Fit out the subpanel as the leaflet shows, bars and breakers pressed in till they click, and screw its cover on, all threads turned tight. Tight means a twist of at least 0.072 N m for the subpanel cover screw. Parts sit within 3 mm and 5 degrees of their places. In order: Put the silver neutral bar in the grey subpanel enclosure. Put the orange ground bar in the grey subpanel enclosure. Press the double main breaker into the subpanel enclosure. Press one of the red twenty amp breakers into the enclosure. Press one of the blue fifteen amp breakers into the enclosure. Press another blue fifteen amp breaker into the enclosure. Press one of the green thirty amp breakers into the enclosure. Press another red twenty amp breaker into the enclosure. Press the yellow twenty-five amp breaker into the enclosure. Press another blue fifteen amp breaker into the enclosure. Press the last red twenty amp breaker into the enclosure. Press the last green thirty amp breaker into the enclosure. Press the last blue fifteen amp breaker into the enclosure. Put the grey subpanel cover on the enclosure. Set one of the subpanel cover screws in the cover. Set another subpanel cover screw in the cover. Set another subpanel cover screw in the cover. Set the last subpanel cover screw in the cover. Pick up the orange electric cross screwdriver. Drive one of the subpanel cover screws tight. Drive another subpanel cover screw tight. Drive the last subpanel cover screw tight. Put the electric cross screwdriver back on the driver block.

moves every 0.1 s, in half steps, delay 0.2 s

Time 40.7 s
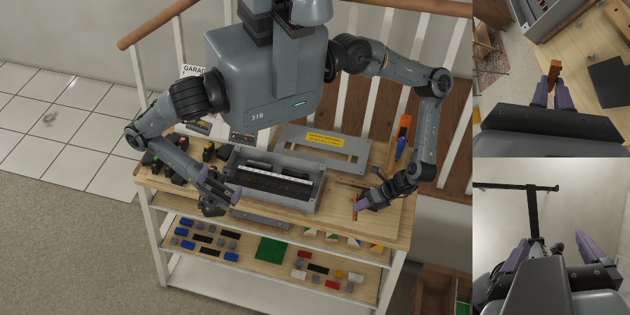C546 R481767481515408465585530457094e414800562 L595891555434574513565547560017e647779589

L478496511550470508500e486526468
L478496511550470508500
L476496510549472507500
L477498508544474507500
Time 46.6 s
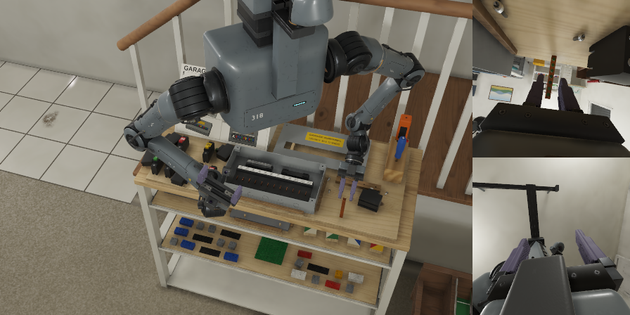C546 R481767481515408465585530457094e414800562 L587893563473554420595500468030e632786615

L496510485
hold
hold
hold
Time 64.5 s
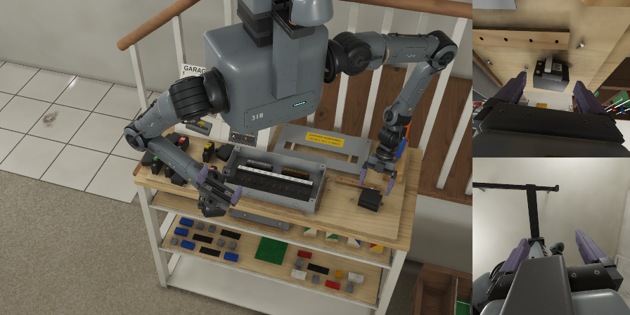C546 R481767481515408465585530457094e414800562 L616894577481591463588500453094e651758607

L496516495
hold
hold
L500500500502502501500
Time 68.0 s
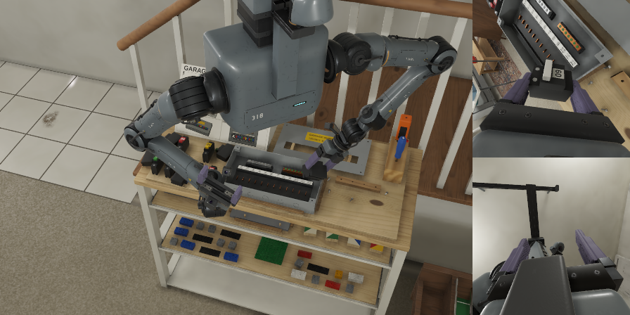C546 R481767481515408465585530457094e414800562 L554872588441581499576555535076e649767604

L387494528552476517500
L387494528553478515500
L388494527552478512500
L387492528554478514500e438580474
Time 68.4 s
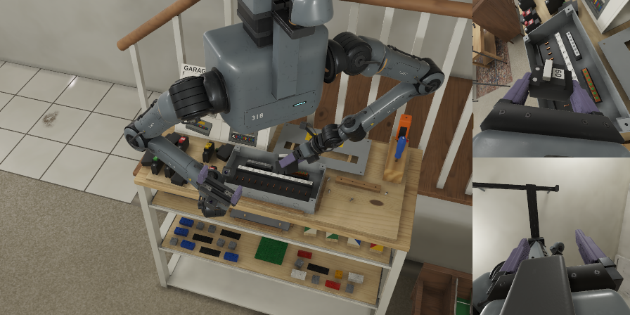C546 R481767481515408465585530457094e414800562 L529871595429569515558545568076e640786599

L388494527553478515500e433574477
L399508522548480512500e429566487
L410526520542482510500e427558493
L436558514530486509500e431550491
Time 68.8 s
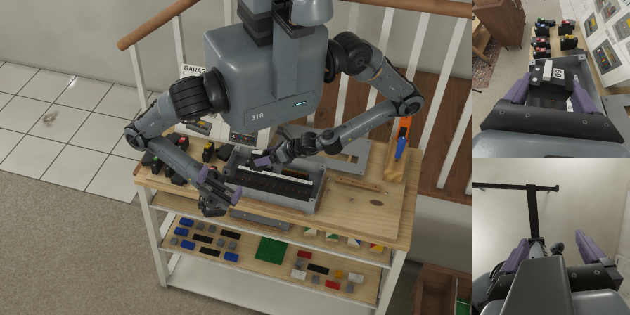C546 R481767481515408465585530457094e414800562 L507870600421555526543521588076e629799595

L464584506518490505500
L486580502509496501500
L496558502503498500500
L500532500
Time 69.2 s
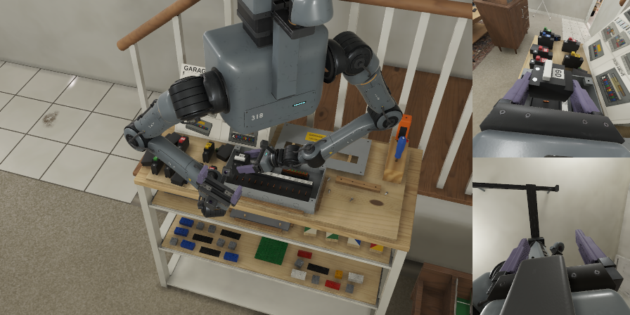C546 R481767481515408465585530457094e414800562 L492882603414543529533501595076e614811593

L502510501500500500500
hold
L501498498
hold
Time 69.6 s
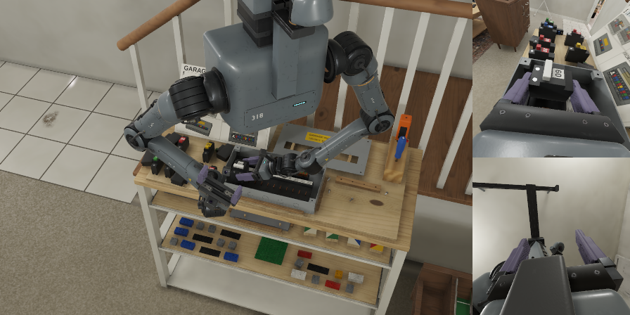C546 R481767481515408465585530457094e414800562 L491890603414543529532500595076e609813592

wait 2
L500510500500500503500
L501522498
L500524497
L498520499
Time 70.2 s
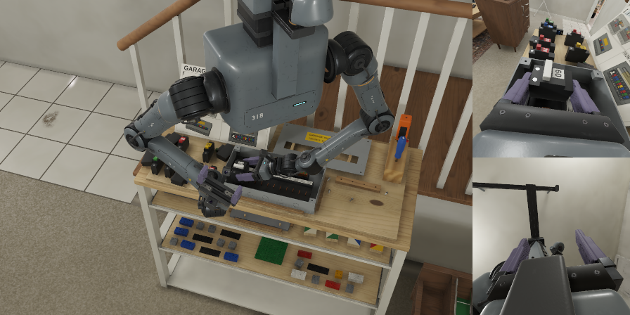C546 R481767481515408465585530457094e414800562 L491892603414542529532500595076e608814591

L499520502500500497500
L497518500497500493500
L499518502
hold
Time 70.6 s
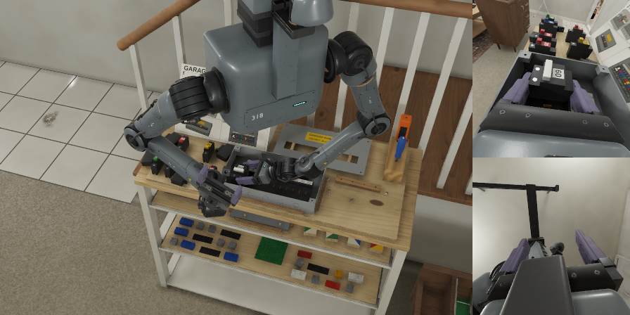C546 R481767481515408465585530457094e414800562 L491895603414542529532500595076e606815591

hold
L497516500
hold
hold
L497514500
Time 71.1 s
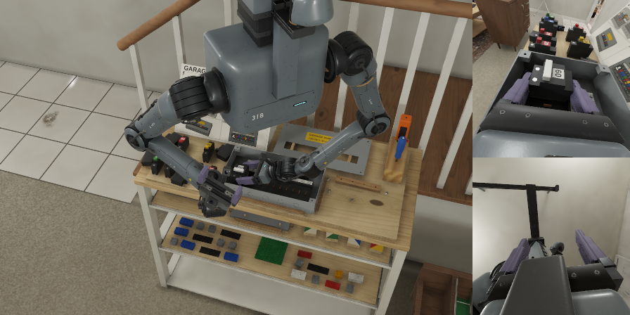C546 R481767481515408465585530457094e414800562 L491896603414542529532500595076e606815591

L499512502501498496512
hold
hold
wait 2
L501500498500500500500
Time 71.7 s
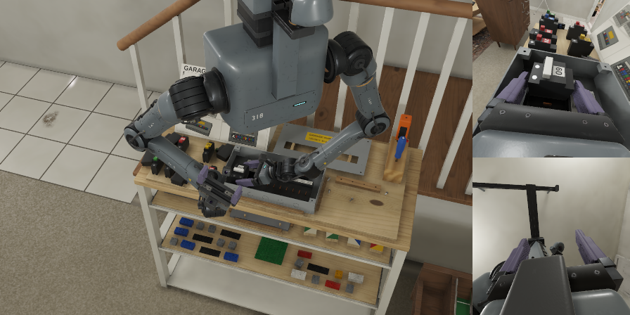C546 R481767481515408465585530457094e414800562 L491897603414543529532500595088e605815591

L501496498
L500476500e517494497
L500452500500500500506
L497438498500500497500
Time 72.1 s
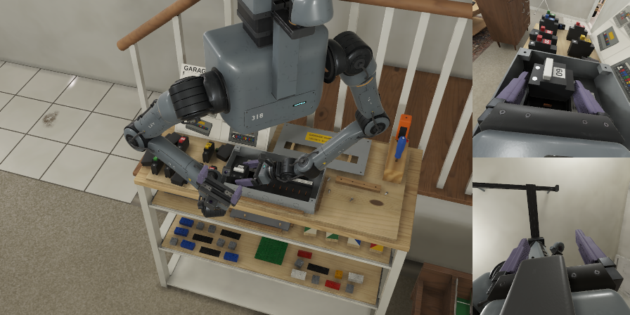C546 R481767481515408465585530457094e414800562 L491896603414543529532500595088e605815591

L487436501499500492500
L467458501492500480500
L451482500485500465500
L438498498483500454500e435516540
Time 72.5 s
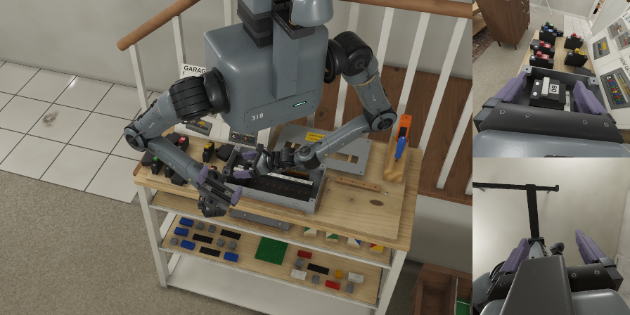C546 R481767481515408465585530457094e414800562 L488883603418551527532500595094e610812595

L435508498482500449500e407516559
L437514500482500449500e395518541
L446516501486500451500e396522502
L462520498488500462500e413518481
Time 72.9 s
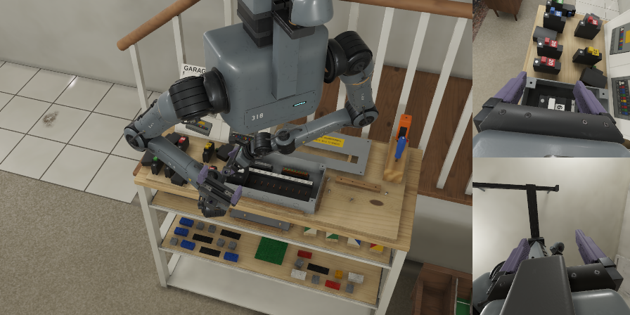C546 R481767482515408465585530457094e414800562 L475883603439576520532500595094e598815602

L477522498490500476500
L490516500496500488500
hold
hold
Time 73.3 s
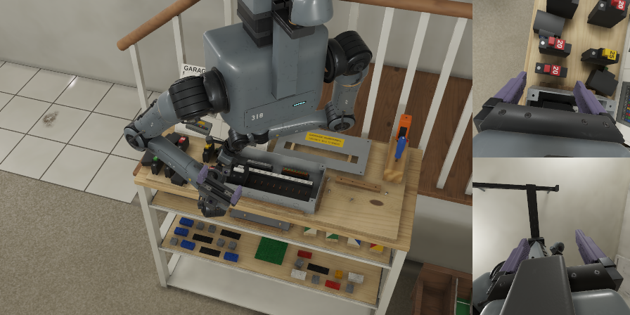C546 R481767481515408465585530457094e414800562 L468888603459590514532500595094e579819600

hold
hold
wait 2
L494516501498500499500
L488534504
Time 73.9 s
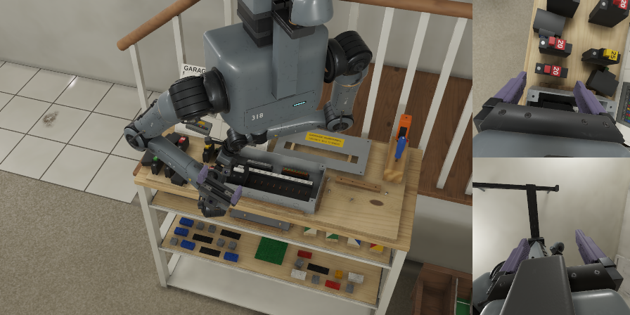C546 R481767481515408465585530457094e414800562 L467888603460590514532499595094e578819600

L481542506
L479544505499500502500
L482538505e471502492
L487528505e479502492
